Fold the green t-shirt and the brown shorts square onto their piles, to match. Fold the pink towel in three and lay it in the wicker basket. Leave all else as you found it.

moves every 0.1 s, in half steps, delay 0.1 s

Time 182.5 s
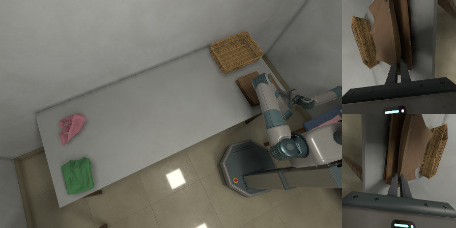C570 R733863429468567567472426561008e833792401 L689863408469567567529574439010e650768397

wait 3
L498498497
hold
hold
R501498494 L498500494
R502500493 L500502490
R503504490 L502504489e510502500
R503504490500500500510 L502504489500500500510
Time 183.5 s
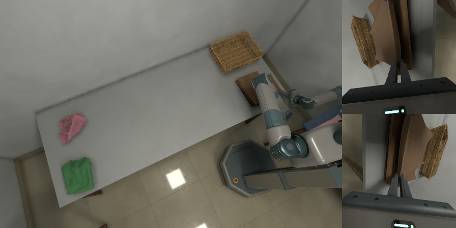C570 R733864428468567567472426561008e833792400 L689864408469567567529574439010e651769397

R503502490499500498508 L501502492497500500507
R501498492495500496515 L501498492496500498516
R500496493492500496500 L502496493493500498500
R500494493492500496504 L501494492492500496506
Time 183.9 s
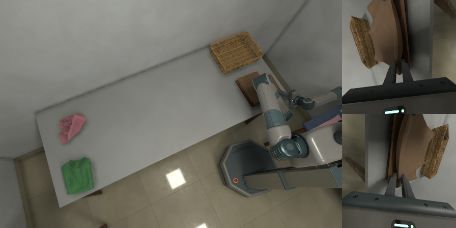C570 R734864427469568566471427562032e833792401 L689864406469568566529573438032e651769397

R505492484485500493500 L505492484485500493500
R511490472480500490500 L510490473480500490500
R514486465476500488500e496460518 L514488465476500488500
R514486462473500487500e494456519 L514488462473500487500
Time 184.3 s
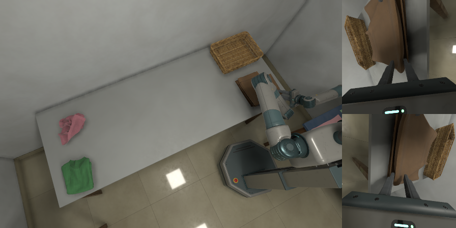C570 R735863425471574561469433567034e833789402 L690863404472574561531567433034e648766397

R514486465471500487500e493452520 L513486463471500487500
R512486466468500484503e491450524 L514486468468500484503
R514486468465500483500e488448524 L512486469465500483500
R510482470465500483500 L510484470465500483500
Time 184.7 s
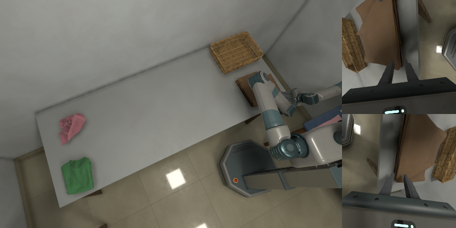C570 R738861419477585548464447577037e832782405 L693861399478585548536553423034e641762397

R507474480468500484500 L507474480469500485500
R501464492472500486500 L501464492472500486500
R499458498473500487500 L498458501475500486500
R497454502473500487500 L495454504476500488500
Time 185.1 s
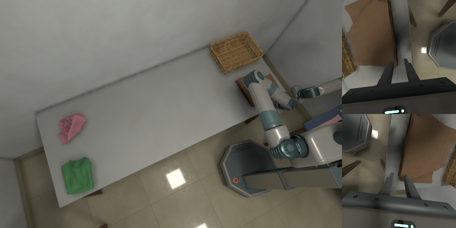C570 R739857416487595529460468586037e828771410 L694857395486595529540532414037e628755394

R495454504475500489500 L497456502476500488500
R495452506476500488500 L496452505476500488500
R491444514480500490500 L492444516480500490500
R485434526484500492500 L486434528484500492500e457452479
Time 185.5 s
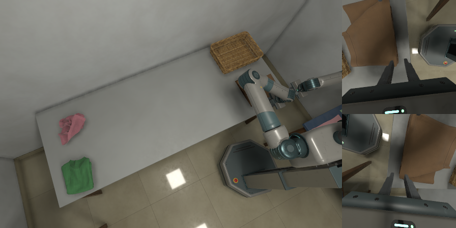C570 R739849417493599515458484589037e825762413 L694849396493599515542516411037e619749391

R479426535488500494500e471448519 L480428537488500494500e460450480
R478424541489500495500e470448517 L478426541489500495500e462450478
R478424541489500495500 L480426540489500495500
R480426540491500494500 L480426540489500495500
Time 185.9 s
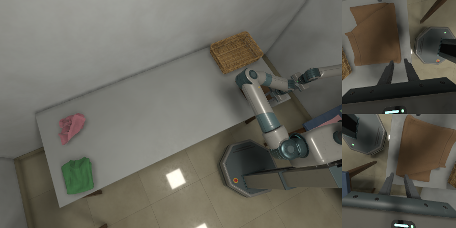C570 R735837424496600507458492590037e820754415 L691837403497600507542508410037e613740388

R480424540491500494500 L480426540489500495500
R480428537491500494500 L478428538491500494500
R485448526 L485450526
R491474512496500498500
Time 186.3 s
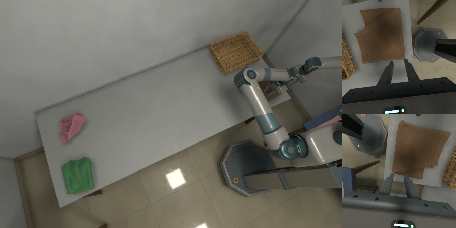C570 R733826430499600502458498591037e817748417 L688827409499600501542502409037e610736385

hold
hold
L500498497
R499498498
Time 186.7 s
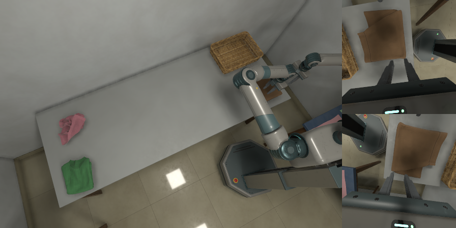C570 R732823432500600500458500591037e815747418 L687823411500600500542500409037e609735385

hold
B501503501
B502508502
B504513503
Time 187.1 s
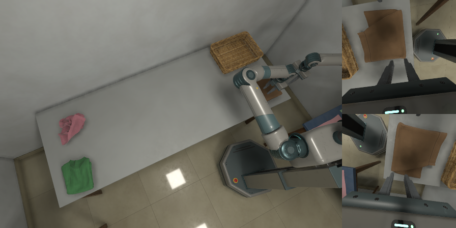C570 R730823432500600500457500590037e813747418 L686823411500600501542501409037e607735384

B505516504
B506520506
B506524507
B508529508
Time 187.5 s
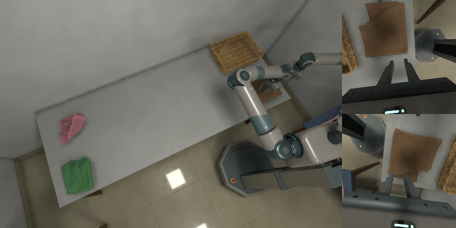C570 R721823433500600500456500590037e806747419 L677824411500600501544500410037e600735383

B509532509
B510536511
B510539512
B512543513
